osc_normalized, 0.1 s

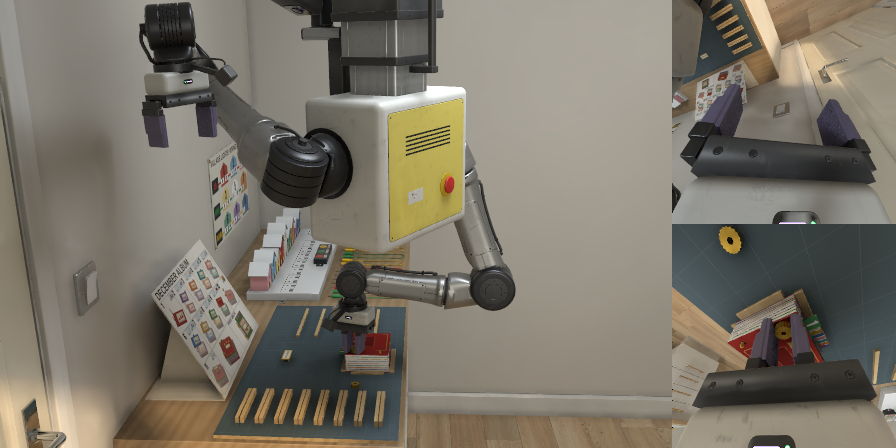R 203 -126 72, 0 0 -100, 97 25 0, 19. L 140 391 671, -3 -1 -100, -1 100 -1, 94. Base. Camera -829 1178 855, 61 -74 -27, -78 -63 -3

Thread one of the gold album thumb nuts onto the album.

[0.000, 0.000, 0.000, 0.000, 0.000, 0.000, 0.28, 0.000, 0.000, 0.000, 0.000, 0.000, 0.000, -1.00, 0.000, 0.000, 0.000]
